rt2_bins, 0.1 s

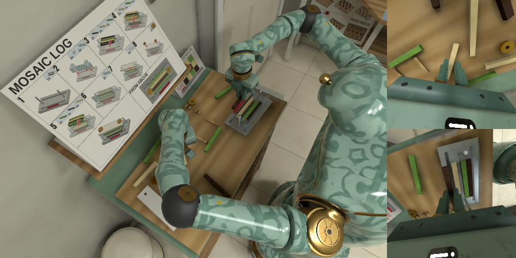R 478 -134 115, -8 0 -100, -99 8 8, 12. L 562 160 74, 0 -1 -100, 65 76 -1, 16. Base. Camera 248 451 972, 32 -38 -87, -84 -54 -7

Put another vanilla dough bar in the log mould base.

0 128 128 128 128 128 128 229 128 128 128 128 128 128 218 128 128 128
